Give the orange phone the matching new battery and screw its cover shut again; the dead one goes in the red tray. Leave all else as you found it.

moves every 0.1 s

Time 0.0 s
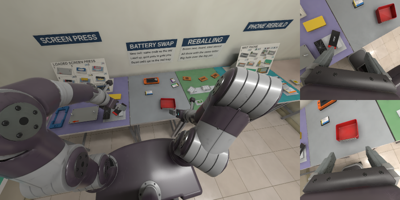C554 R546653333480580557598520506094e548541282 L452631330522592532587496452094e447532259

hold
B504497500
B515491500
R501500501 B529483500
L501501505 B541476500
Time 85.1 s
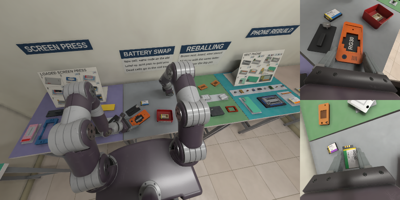C555 R545671388535590524510522403042e532567329 L471681325559564549565500424078e433576308

R483500486505515512500
R483500486505515512500
R482500486505515513500
R482500486504515513500
R482500486503516512500
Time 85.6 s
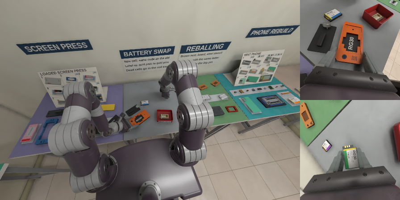C554 R536671381522595524477529407042e531562325 L471681325559564549565500424078e433576309

R483500486502516512500
R483499486502516512500
R483499486501516512500
R482500485500516512500
R482500486500516512500
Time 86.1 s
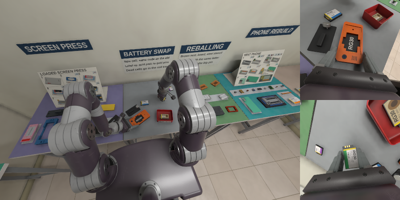C555 R527671374508597522446523419042e530559321 L471681325559564549565500424078e433576309

R482499486499516512500e500498492
R483499485498516512500e500499492
R483499485497515511500e499498494
R482499485497516511500e499496497
R482500485496516511500e499498497
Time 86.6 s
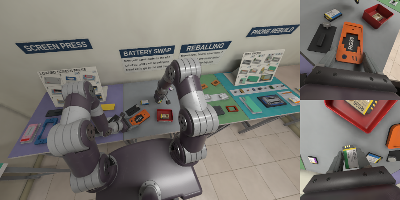C554 R518670367495598518421507439042e530556318 L471680325559564549565500424078e433575308

R483500485496516511500e499499497
R483500485495516510500e499499497
R482499486494516510500e499499497
R482499485493516510500e499500497
R483499485493516510500e499499497
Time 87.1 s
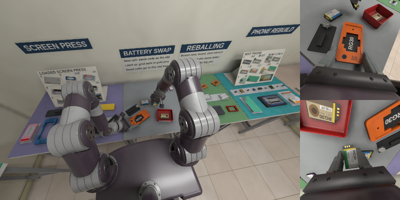C555 R508670359482598511407487465042e529555316 L471679325559564549565500424078e433574308

R483499485492516509500
R483499485491515508500
R483499485490515508500
R483499485490516507500
R483499484489516507500
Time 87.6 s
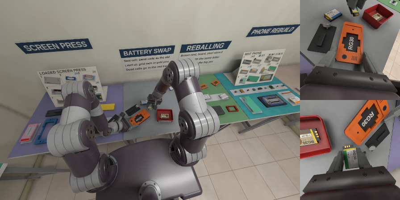C554 R500670351471596501404471497042e527555315 L471679325559564549565500424078e433574308

R484499484489515506500
R484499484488515506500
R484498485488515505500
R483498485488515504500
R483498485487514504500
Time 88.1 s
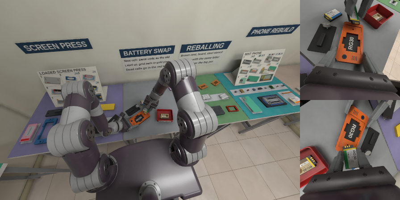C554 R491669343463592490410467529042e525556316 L471679325559564549565500424078e433574308

R484499485487514503500
R485499485486514502500
R485499485486514501500
R484498485485513501500
R484498485485513500500
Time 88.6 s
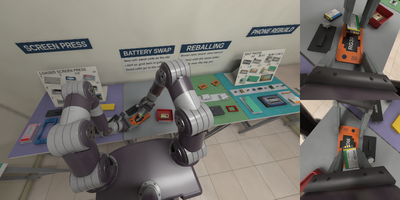C554 R483669336457587477422477558042e522558318 L471679325559564549565500424078e433574308

R485499485485513500500
R485499486486512499500
R487500487487511499500
R492500491492507500500
hold
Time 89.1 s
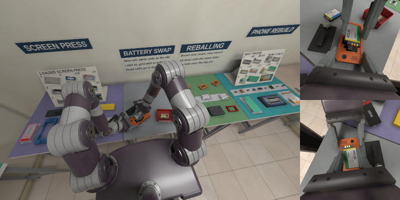C555 R477669330454582467433492574042e518560320 L471679325559564549565500424078e434574308

hold
hold
R499504498498501499500
R498508497497502499500
R498506498
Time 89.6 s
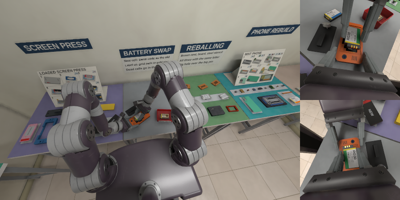C554 R477671329454582466435495575042e517562321 L471679325559564549565500424078e433574308

R499502499
hold
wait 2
R500502499
R500505499500501501500
R500507499
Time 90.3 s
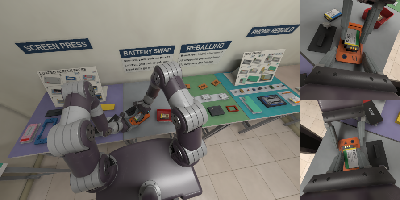C555 R476673329453582466435495576042e517563322 L471679325559564549565500424078e433574308

R500506500500501500500
R500505500
R500505499
R500504499
R500503499
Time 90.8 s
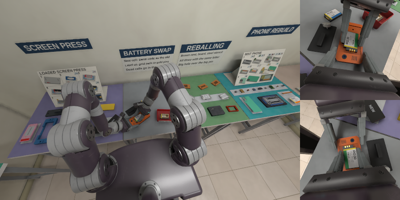C555 R476676329453581466436495576042e516566323 L471679325559564549565500424078e433574308

R502501499
R504500499
R505500499
R505500499
R503501498499500497500
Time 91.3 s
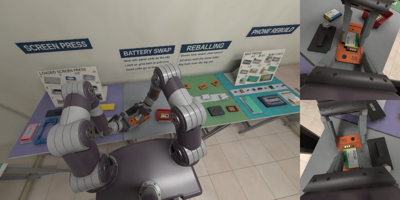C555 R477676329452581466436494576042e517566324 L471679325559564549564500423078e434574308

R502503499499500495500
R500503499499500495500
R498502499499500496500
L500499500
R498500499501500499510
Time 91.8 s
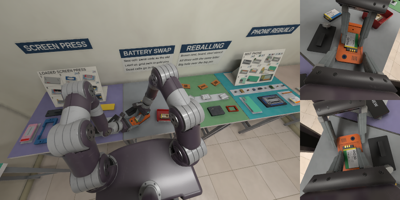C554 R477677329458584465436500576042e514566324 L471679325559564549564500423078e433574308

R499499500501500500504
R499498499
R499495499
R499492498
R498492498
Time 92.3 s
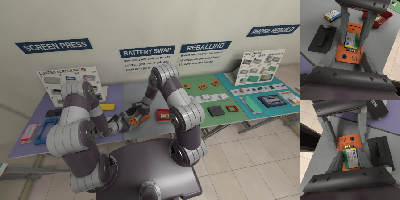C555 R477677329459584466435500576045e514565322 L471679324559563550564500424078e433574307

R498494498500500501490
R499495498499500501490
R500498498499501501490
R500503499500501501490
R500507499500500500490
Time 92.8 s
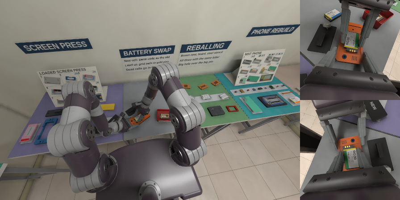C555 R476676329458584465436500577042e514565322 L471679325559564549565500424078e434574308

R501510499
R501511499
R501511499
R501514499
R501515499
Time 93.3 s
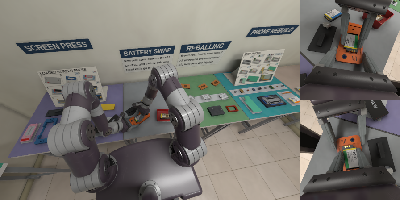C554 R476678330458583464436500577042e514567325 L471680326559564550565500424078e434575309

hold
hold
R501507499
R501500499
R500496499
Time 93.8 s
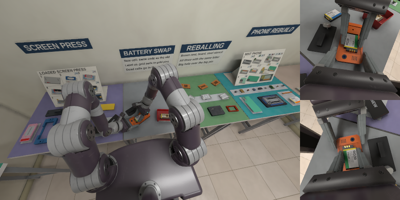C554 R476677329458584465436501577042e514566324 L471679325559564550565500424078e434574308

R500492499
R500488498
R501489498
R501493499
hold
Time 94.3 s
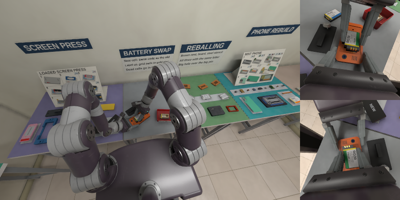C555 R476673329458584465436500577042e515563321 L471679325559564550565500424078e434574308

hold
hold
R500501499503500499500
R500502500506500499500
R500502500507500498500
R500501500506500498500
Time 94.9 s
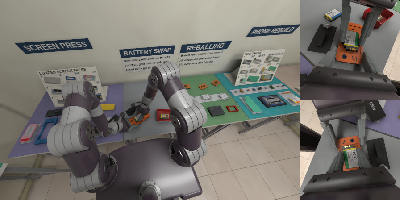C555 R476674329460587471436496577042e514562319 L471679325559564549565500424078e434574308

R500502500
R500504499
R500504499
R501503499
R503502499
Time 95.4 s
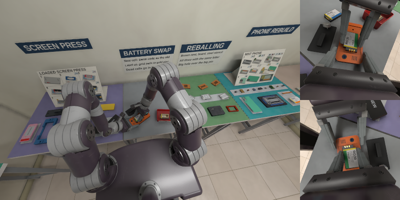C555 R476676329461588473436495576042e514562319 L471679325559564549565500424078e434574308

R504500499
R505499499
R505500499
R503502499500501497500
R501503499499501495500
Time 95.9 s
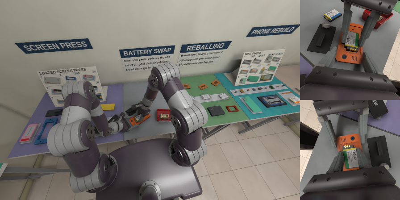C555 R477676329460588473436494576042e514563319 L471679325559564549564500423078e434574308

R499502499499500495500
R497501500499500496500
hold
R499499499500500500510
R500498499500500500506
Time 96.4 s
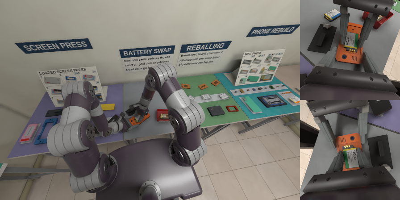C555 R477678329467590472436500577043e512563319 L471679325559564549565500424078e434574308

hold
hold
R500499498500500500500
hold
hold
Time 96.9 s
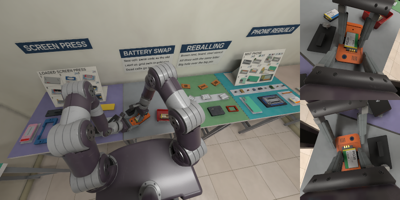C555 R476677329467590473435499576047e512563319 L471679325559564549564500423078e433574308

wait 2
R500496498
R499494498500500500474
R499495498
R500497499
hold
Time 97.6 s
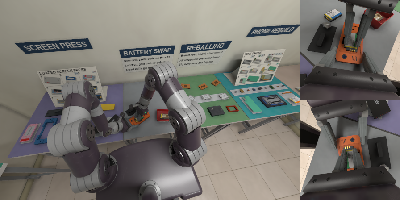C555 R476676329467590473435499576021e512561318 L471679325559564549565500424078e434574308

hold
R501500499
R500501499
R500504499
R500507499
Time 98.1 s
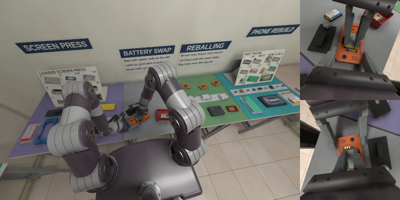C555 R476677329467590472435500576021e512562319 L471679325559564549565500424078e434574308

R501509499
R501510499
R501510499
R501513499
R501514499
